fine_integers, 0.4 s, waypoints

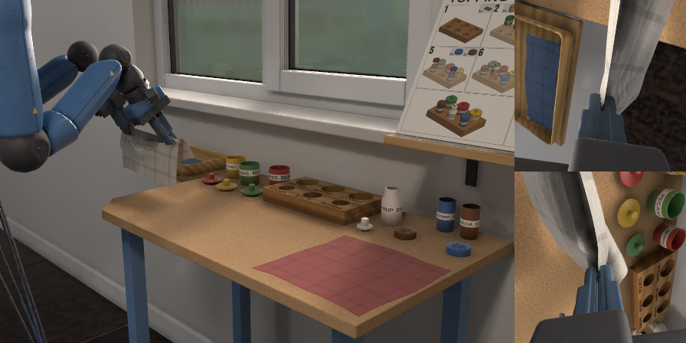R 466 -158 158, 49 -17 -85, 87 1 50, 2. L 465 27 159, 50 0 -87, -87 0 -50, 2. Base. Camera -379 -1360 447, 67 70 -25, 72 -69 -1
46579,-15824,15839,18916,18275,3304,219,46508,2708,15937,-19322,19247,-5165,206,0,0,0

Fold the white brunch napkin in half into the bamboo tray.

46602,-16072,15803,18926,18246,3303,315,46473,2665,15895,-19317,19220,-5095,306,-27,5234,26
